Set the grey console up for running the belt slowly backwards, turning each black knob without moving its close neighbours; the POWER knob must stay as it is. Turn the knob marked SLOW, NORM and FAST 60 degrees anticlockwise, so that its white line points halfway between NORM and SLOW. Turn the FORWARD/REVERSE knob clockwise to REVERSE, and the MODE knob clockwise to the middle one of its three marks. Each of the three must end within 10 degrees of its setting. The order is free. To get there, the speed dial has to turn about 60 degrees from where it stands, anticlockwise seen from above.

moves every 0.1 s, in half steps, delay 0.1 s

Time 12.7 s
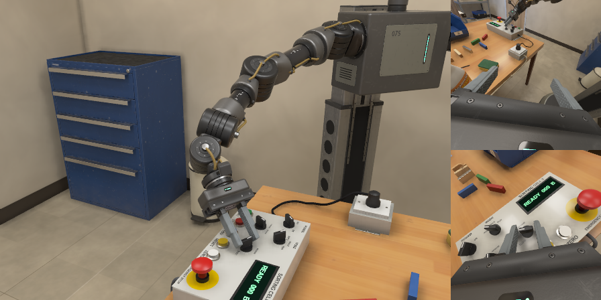C522 R511620416542565436417500444040e522552513 L688580486408540493496508600110e777551551

hold
R500500500
hold
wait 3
R500480500
R504462500
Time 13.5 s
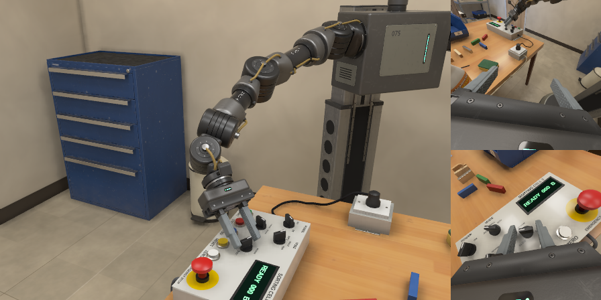C522 R511620416542565437417500445040e523553512 L688580486408540493496508600110e777551551

R520448507500506500500
R542454516502512499500
R561466524502516499500
R570484527503518501500
R572508526503518501500
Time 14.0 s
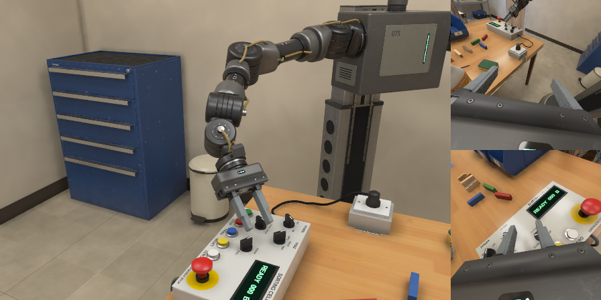C522 R519610419537565434413500451040e512544522 L688580486408540493496508600110e777551551

R566526522501516502500
R542538514500510500500e496502506
R519540506e505504496
R503534501
R500526500
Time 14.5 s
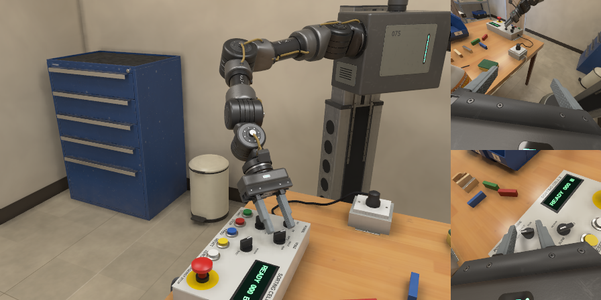C522 R529618423530566431408500460040e509543527 L688580486408540493496508600110e777551551

R500514500
hold
hold
hold
R500500500500500500460
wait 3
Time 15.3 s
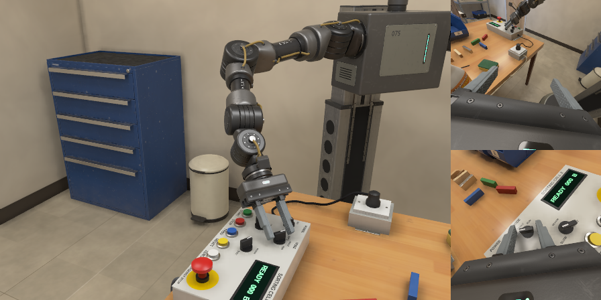C522 R529620423530566431409500460040e510544527 L688580486408540493496508600110e777551551

hold
hold
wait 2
R501500502500506500500
R500500500500516500500
R500500500500526500500
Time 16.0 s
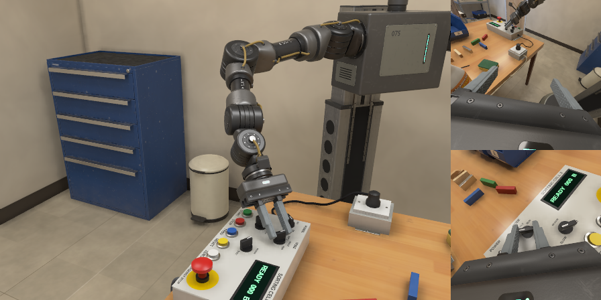C522 R529620423529566431408500462028e509543527 L688580486408540493496508600110e777551551

R500500500500534500500
R500500500500540500500
R498500501500542500500
R498500501500542500500
R500500500500542500500
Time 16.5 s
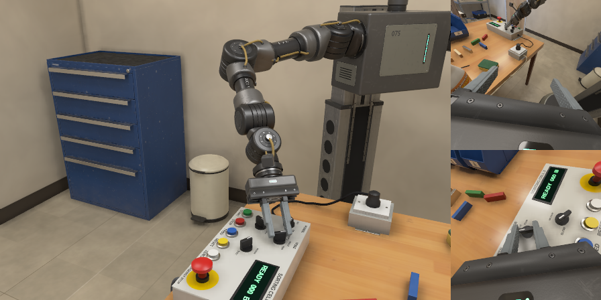C522 R529620422510566425401500487028e509543528 L688580486408540493496508600110e777551551

R500500500500542500500
R500500500500542500500
R500500500502542499500
R500500500502542499500
R500500500500540500500
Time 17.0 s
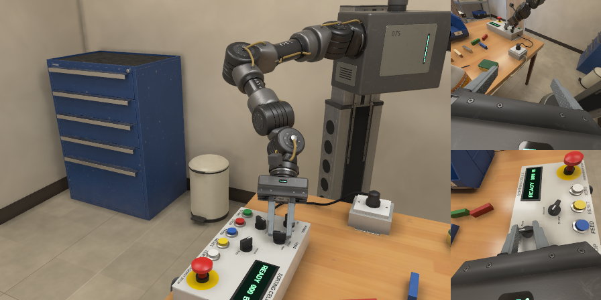C522 R528620422481566427403500525028e513545523 L688580486408540493496508600110e777551551

R500500500500534500500
R500500500500522500514
R500500500500510500512
hold
hold
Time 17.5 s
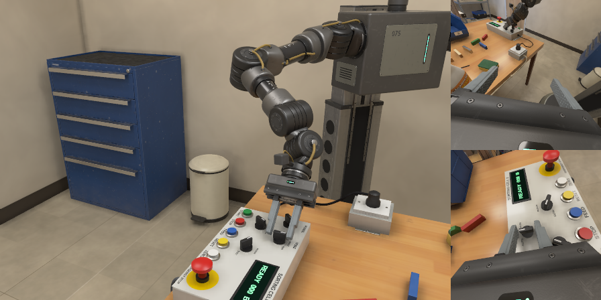C522 R528620423467566432410500544042e516547518 L688580486408540493496508600110e777551551

hold
L500500500
hold
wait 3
R501478502
R501456502
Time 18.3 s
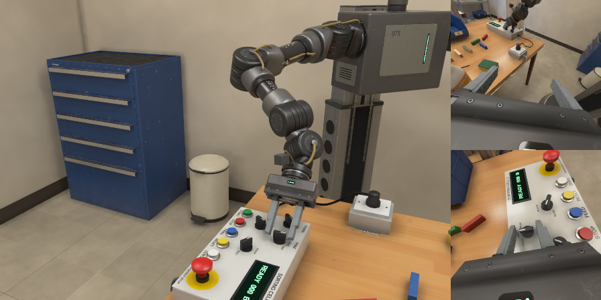C522 R528619423467566433410500544040e516546518 L688580486408540493496508600110e777551551

R499428509500494500500
R496416523500486500517
R489408545500480500500
R484408566500476500533
R481416584500474500500
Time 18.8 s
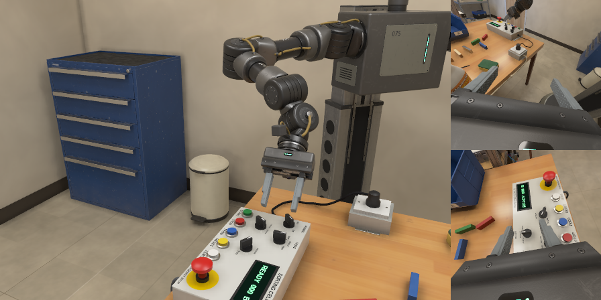C522 R527602428474566430406500535061e510540525 L688580486408540493496508600110e777551551

R479428591500474500522
R482446582500478500500
R486462563500484500500e471482582
R492480535502490499500
R497492514
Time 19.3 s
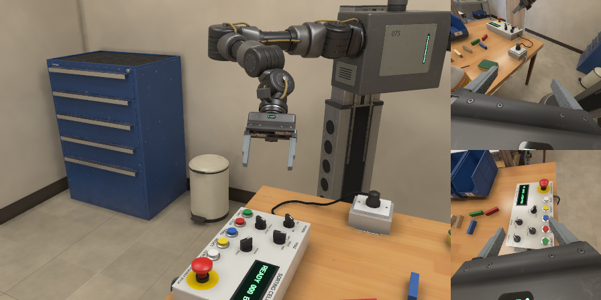C522 R522588447486566426402500518090e498532550 L688580486408540493496508600110e777551551

hold
hold
hold
hold
hold
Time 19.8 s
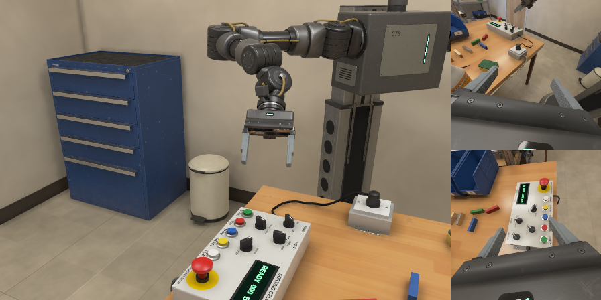C522 R522588447487566426402500518090e498532550 L688580486408540493496508600110e777551551

hold
hold
hold
hold
hold
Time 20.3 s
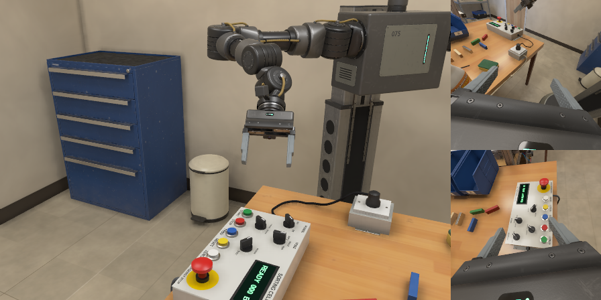C522 R522588447487566426402500518090e498532550 L688580486408540493496508600110e777551551

done
